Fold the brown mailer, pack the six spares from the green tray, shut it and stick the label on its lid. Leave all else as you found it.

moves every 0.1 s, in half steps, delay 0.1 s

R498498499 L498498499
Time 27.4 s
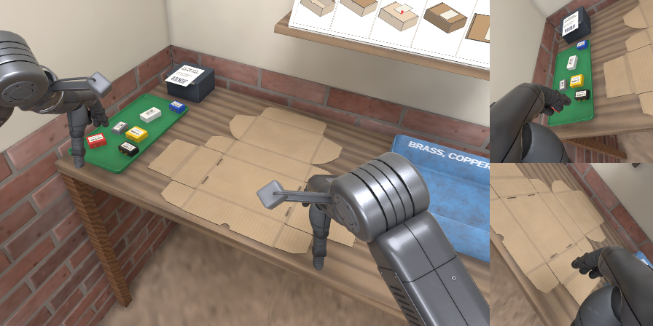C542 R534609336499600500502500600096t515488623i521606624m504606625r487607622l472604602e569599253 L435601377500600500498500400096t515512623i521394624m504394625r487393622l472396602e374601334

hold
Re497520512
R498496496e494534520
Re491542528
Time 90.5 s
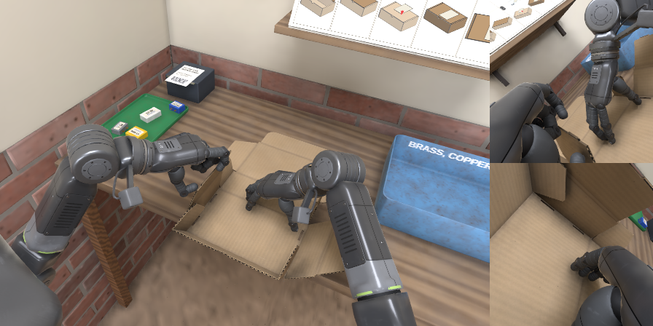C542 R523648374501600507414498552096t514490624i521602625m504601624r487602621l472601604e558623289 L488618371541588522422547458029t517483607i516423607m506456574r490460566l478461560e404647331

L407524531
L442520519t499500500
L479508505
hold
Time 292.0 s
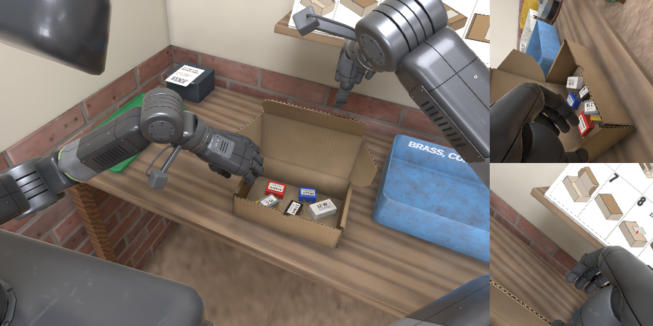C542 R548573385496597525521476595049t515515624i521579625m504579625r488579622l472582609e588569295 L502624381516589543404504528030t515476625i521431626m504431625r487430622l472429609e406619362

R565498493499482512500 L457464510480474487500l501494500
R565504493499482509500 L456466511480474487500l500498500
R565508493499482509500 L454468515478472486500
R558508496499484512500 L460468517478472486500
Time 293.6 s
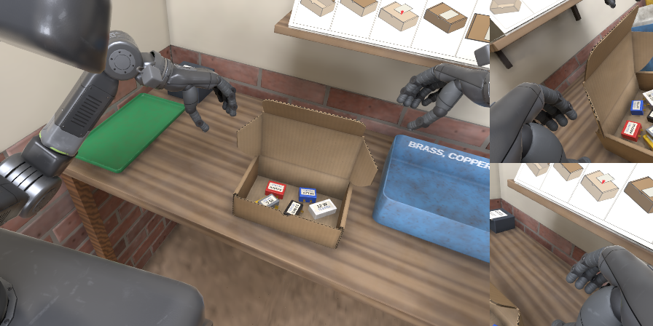C542 R581585386454587519502480598049t515515624i521579625m504579625r488579622l472582609e593580283 L492602402539592494421530447049t515485625i521421626m504421625r487421622l472419609e405618363

R508526510499500516500 L517480543472478484500e523484508
R506526509500500517500 L519480544472478484500e513476513
R506528509500502517500 L519480544472480484500e506472516
R506526509499500516500e496512509 L517482543472480484500e503470517
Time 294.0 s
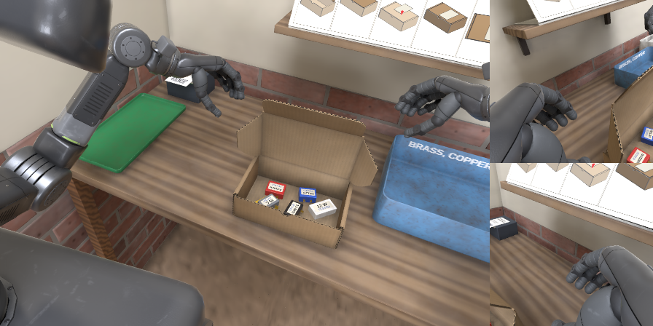C542 R582590389444581519505480598049t515515624i521579625m504579625r488579622l472582609e592584285 L497598411552584482434526430049t515485625i521421626m504421625r487421622l472419609e409615364

R506524509500500514500 L514482541474480485500e503472514
R504514505 L508488524485486490500e503482507
R500504500501500503500 L502494508e502494501
hold
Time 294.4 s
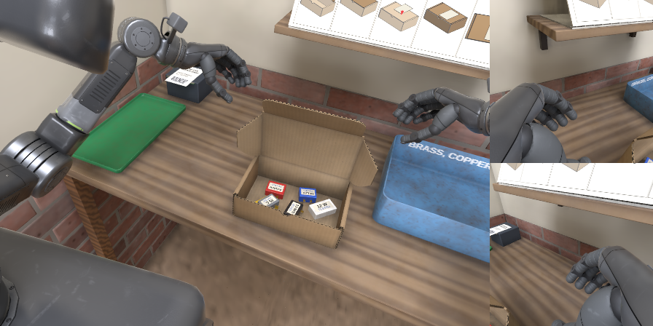C542 R584596391436575519507481598049t515515624i521579625m504579625r488579622l472582609e591586286 L501595419562575476445519418049t515485625i521421626m504421625r487421622l472419609e410609367

L497498498
hold
hold
Re494518508
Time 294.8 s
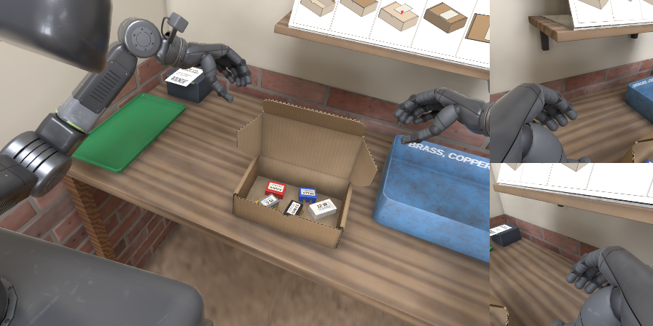C542 R584596390436575519507481598049t515515624i521579625m504579625r488579622l472582609e591586286 L501595419562575476446519418049t515485625i521421626m504421625r487421622l472419609e410609367

Re490532515
Re487536520
Re487532520
Re486532522
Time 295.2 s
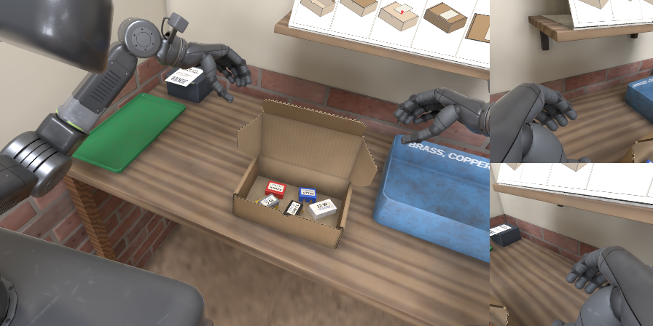C542 R584596390436574519507481598049t515515624i521579625m504579625r488579622l472582609e590591288 L501595419562575476446519418049t515485625i521421626m504421625r487421622l472419609e410609367

Re484532523
Re482530524
Re480528525
hold
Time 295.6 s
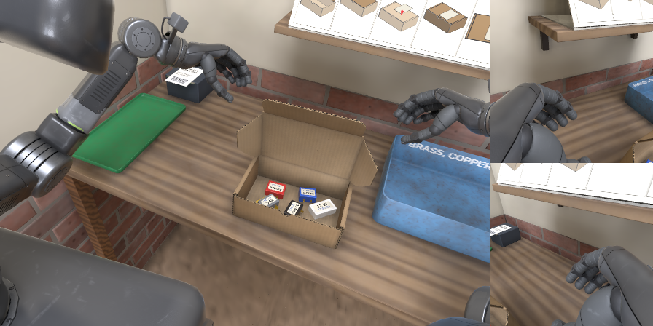C542 R584596390436574519507481598049t515515624i521579625m504579625r488579622l472582609e587597293 L501595419562575476446519418049t515485625i521421626m504421625r487421622l472419609e410609367

hold
hold
R486514486508500498500 L504516483506502494500
R472532474517502500500 L511532469514504490500
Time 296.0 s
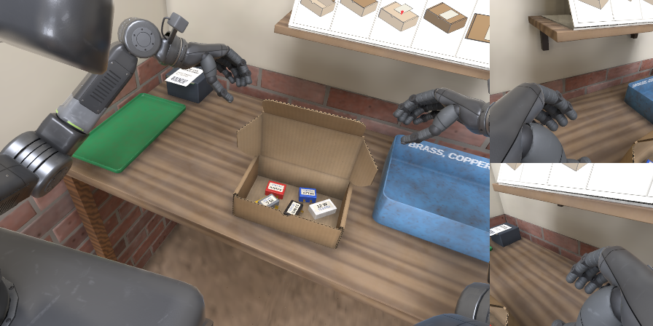C542 R584596390436574520507480598049t515515624i521579625m504579625r488579622l472582609e585599294 L501595419562575476446520418049t515485625i521421626m504421625r487421622l472419609e410609367

R465540469521502497500 L514542461518504488500
R465534469521500497500 L514536461518504488500
R463530473517500500500e489546452 L511532462514504490500
R463522475512500501500 L512524465510504492500
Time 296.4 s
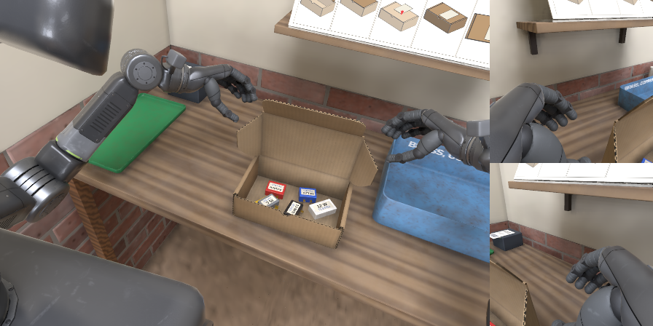C542 R577604385438572531507466594050t515515624i521579625m504579625r488579622l472582609e586609282 L505604411568572483445533423049t515485625i521421626m504421625r487421622l472419609e407620361

R462514482506498499500 L515514464
R461506486 L518508466502504501500
R461502490502494497500 L521500468503506502500
R458500494503492492500 L526498469508508503500e506494506
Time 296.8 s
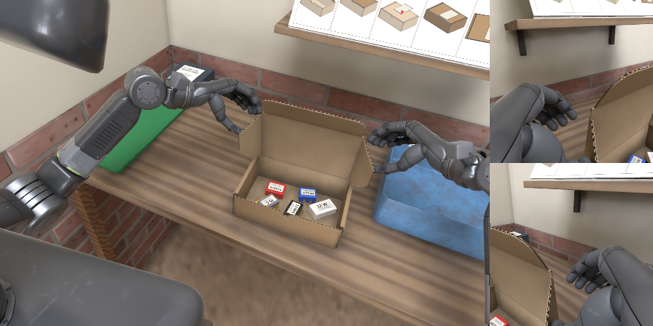C542 R570607382438571533506463593049t515515624i521579625m504579625r488579622l472582609e584615275 L508606405568571484444537426049t515485625i521421626m504421625r487421622l472419609e407625357

R456498497507490486500 L528498468514510504500e504490508
R456498497512488482500 L527498470521512505500
R463502487519488482500 L518502469526512501500
R471510478526488483500 L506510466531512497500
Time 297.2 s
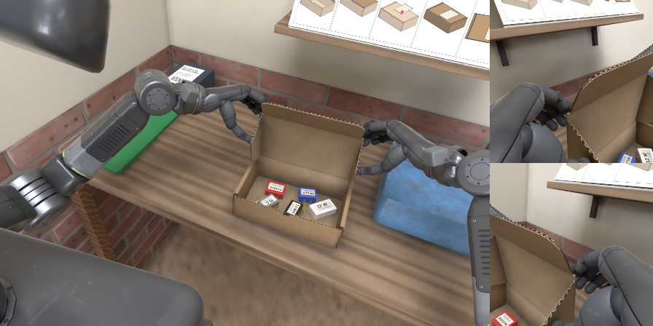C542 R562607381443575533495457590050t514514624i521579625m504579625r488579622l472582609e583616275 L514607399565575488438544435050t514485624i521421626m504421625r487421622l472419609e409624358

R476516472526488486500 L495518465529510496500t502500500
R480520472523488487500 L492522466527510496500
R482524473518490483500 L493524471524510500500t502500500
R484526477512492482500 L495526475521510505500
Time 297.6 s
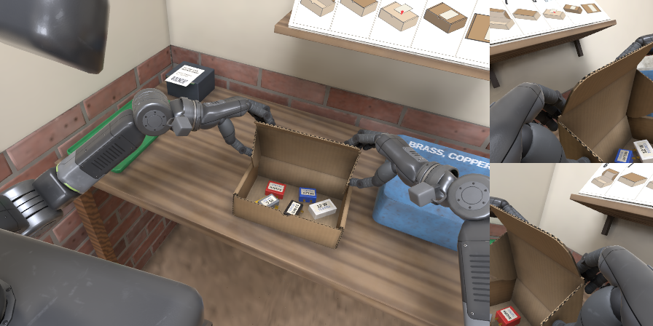C542 R558611376448574542483443580050t514515624i521580625m504579625r488579622l472582609e580622269 L514611393566575498434557450049t514485624i521421626m504421625r487421622l472419609e405628355

R486528481509496482500t502500501i500499501 L496528478517504507500
R491528484510502485500 L492526483517498504500
R494528487513510487500i500498501 L492526487519488501500t501499500
R499526487517518490500t501501500i501497500 L489526491521482497500i500501500
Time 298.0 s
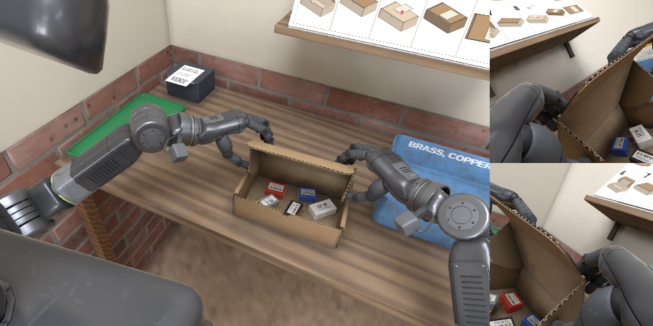C542 R557617372457577548475439575051t515514625i521581626m504579625r488579622l472582609e578625263 L512616389564577508432561459050t515486624i521420626m504421625r487421622l472419609e401631352

R501524488520522492500 L488526492522478493500
R504522491522522493500t500504499i500498499r500495500l500495500 L489524495521476490500i499502500
R503516492515516496500t500508499i499496499m500499500 L492514497514484493500
Ri499497499 L496504499
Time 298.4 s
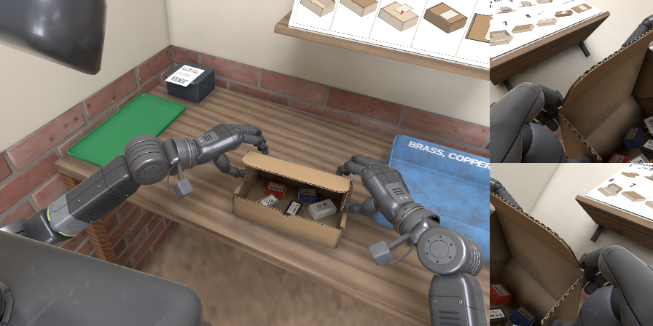C542 R558622371469571563482430569049t515516624i521580626m504579625r488577622l472579609e572632254 L511622388564571528441570459050t515485624i521421626m504421625r487421622l472419609e401641341

Rt500505500r500498500l500498500
Rt500502500m500499500l500498500
R499498502t501500500i500497500 Li500501499
Rt500499500i500498500
Rt500499500 Lt500499500i501501499
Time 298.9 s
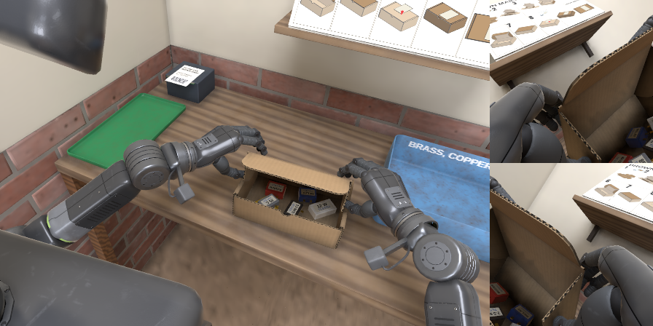C542 R558622371471570565483430569045t515519624i521580625m504578625r488574622l472576609e570633252 L510622389564570530442570459049t515485624i520421625m504421625r487421622l472419609e401643339

Rt500499500 L499500502
Rm500501500
Rt501499500i500499500 L497500501i500502500
Li500502501
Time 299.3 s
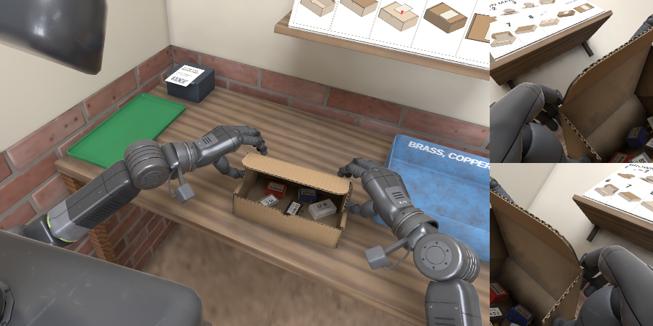C542 R558622371471570565483430569046t514518624i521580625m504578625r488574622l472575609e570633252 L510622389564571530442570459049t515485624i521421625m504421625r487421622l472419609e401643339

hold
hold
R506462484498502499500
R516426470497502498500t501499500
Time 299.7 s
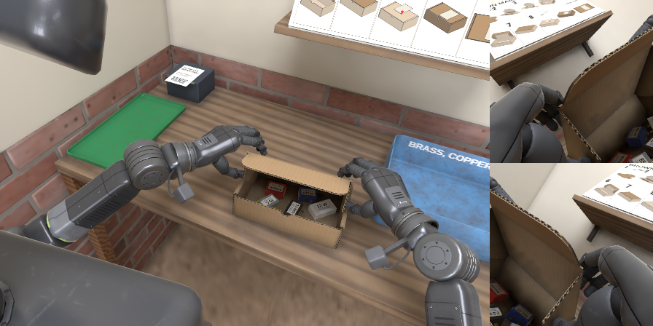C542 R558622370471571564483430569047t514517624i521580625m504578625r488574622l472575609e570633252 L510622389564570530442570459049t515485624i521421626m504421625r487421622l472419609e401643339

R511414469491508496500t500498500r500505500l500506500 Li499502500
R500426478482512495500
R489438491474516492500t500498500
R482448498471520493500r500502500
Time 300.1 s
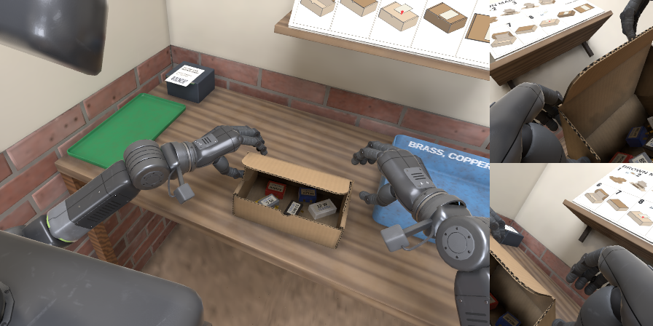C542 R560606365477577559485437576048t515516624i521579625m504578625r488578622l472581609e579622250 L510622389564570530442570459049t515485624i521421626m504421625r487421622l472419609e401643339

R474456502470522492500 Lt501500500
R471462504470522492500
R467470507470522492500e523452581
R462476510471522493500e506480603
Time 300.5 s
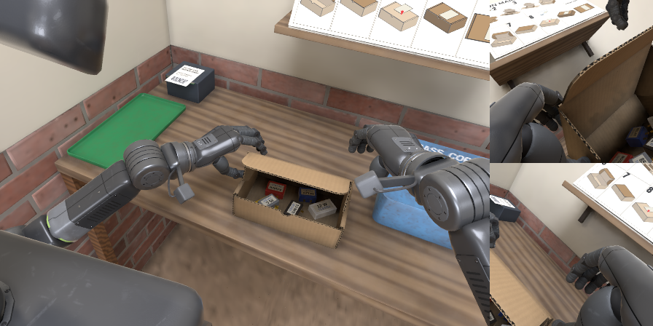C542 R556599365490590543495456590049t515515624i521579625m504578625r488579622l472581609e589606258 L510622389564570530442570459049t515485624i521421626m504421625r487421622l472419609e401643339

R457480514470520494500 Li501503499
R460484517470520494500
R466488515469518496500
R468490515467516499500
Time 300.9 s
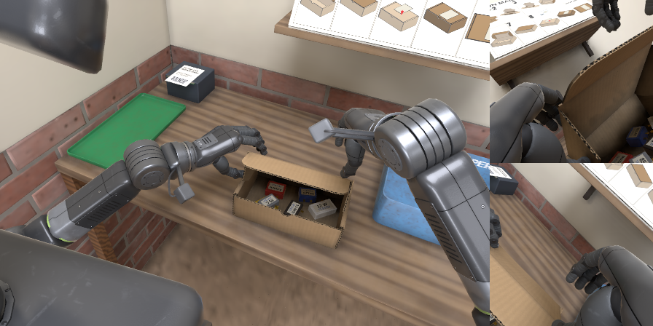C542 R549596367499597524507477597049t515515624i521579625m504578625r488579622l472581609e589602281 L510622389564570530442570459049t515485624i521421625m504421625r487421622l472419609e401643339

R476496515466516501500e478466586
R480500515464516503500e482456570
R484504516465514505500e485454555 L498498499
R484504516467514507500e485456548 Li499503500
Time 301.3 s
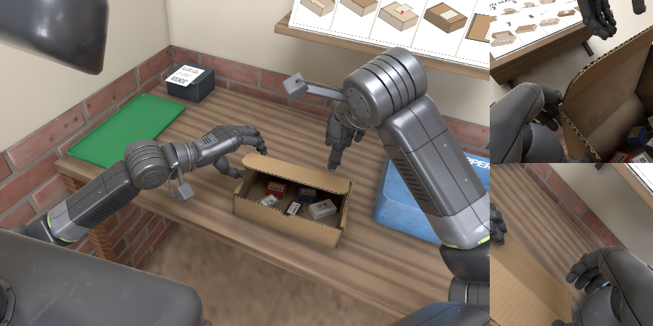C542 R544596370498600499519502598049t515515624i521579625m504578625r488579622l472581609e584596299 L510622389564571530442570459049t515485624i522421625m504421625r487421622l472419609e401643339

R487506515467514507500e483460544
R487506515465514505500e478460543
R487506515464514507500e478462540
R487508515467514507500e477464538
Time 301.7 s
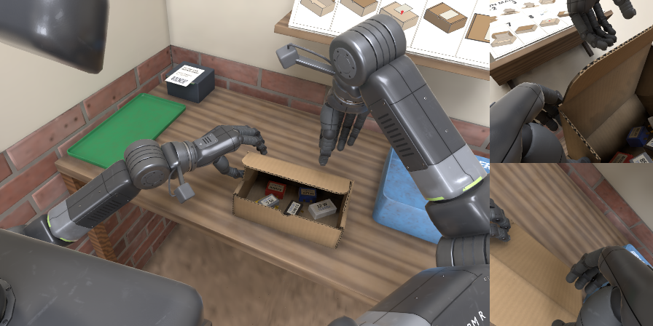C542 R542598372492596474528527592049t515515624i521579625m504578625r488579622l472581609e581587309 L510622389564570530442570459049t515485624i521421625m504421625r487421622l472419609e401643339

R487508515467516507500e474468538
R487508515467514507500e474466535 Li500503500
R488512514467512507500e477462530
R489518509468510508500e480466525
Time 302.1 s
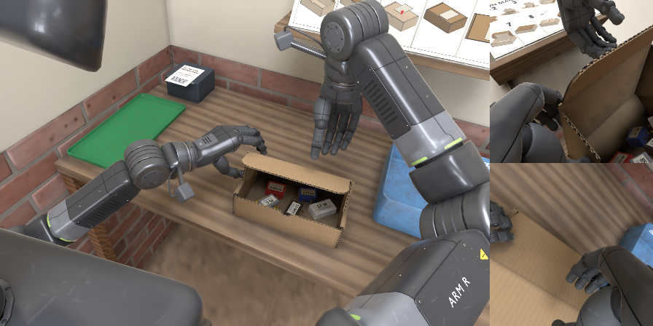C542 R539600375483586452534550579049t515515624i521579625m504578625r488579622l472581609e575580316 L510622389564570530442570459049t515485624i521421625m504421625r487421622l472419609e401642339

R493524503470508509500e483480518
R495528497473504508500e487490513 L496496499i500503500
R498520496484500506500e493496507 L470484509498498499500
L442470519496496499500
